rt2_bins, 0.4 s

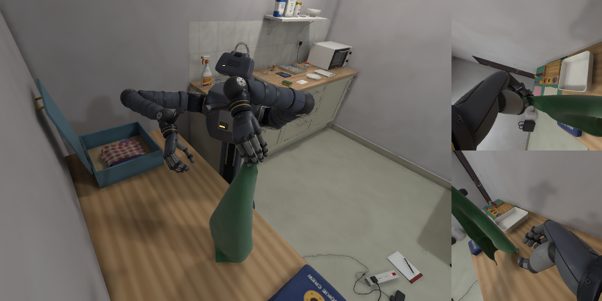R 541 -51 1121, 7 79 -61, 100 -9 0, 31, tips 15 24 125, 21 70 125, 4 70 125, -13 71 122, -27 72 110. L 650 189 1302, 19 52 -83, -96 -9 -28, 0, tips 16 -42 124, 22 -53 126, 3 -45 125, -13 -47 122, -28 -49 109. Base. Camera 1109 212 1690, -77 -17 -62, -28 96 9

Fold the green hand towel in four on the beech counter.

0 128 128 128 128 128 128 171 128 128 128 128 128 128 128 128 128 128 128 128 128 128 128 128 128 128 128 128 128 255 128 128 128 128 128 128 128 128 128 128 128 128 128 128 128 128 128 128
